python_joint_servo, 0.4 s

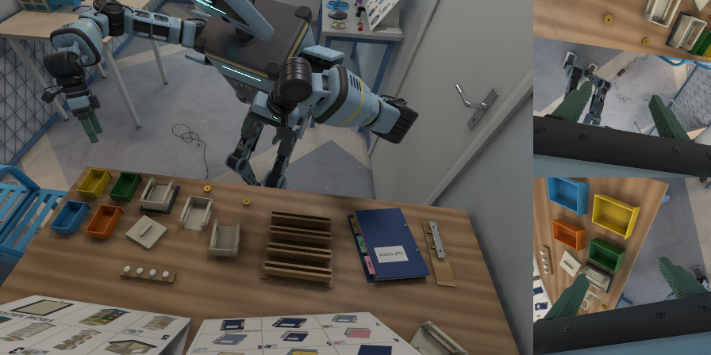R joints 151 44 -116 82 -60 65 64, 634 -244 962, 23 34 -91, -50 -76 -41, 100. L joints 140 64 -74 112 -57 94 -98, 431 250 1060, 3 -41 -91, 42 -82 39, 81. Torso joints 316. Base. Camera 913 569 1583, -54 -33 -78, -54 84 2
right.servo_j([2.631, 0.763, -2.027, 1.440, -1.040, 1.126, 1.124])
right.gripper.move(0.100)
left.servo_j([2.447, 1.116, -1.295, 1.951, -0.991, 1.647, -1.707])
left.gripper.move(0.081)
torso.move(0.316)
base.move(0.000, 0.000, 0.000)

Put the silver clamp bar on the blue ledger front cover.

left.servo_j([2.335, 1.517, -1.263, 2.049, -0.973, 1.496, -1.601])
left.gripper.move(0.072)
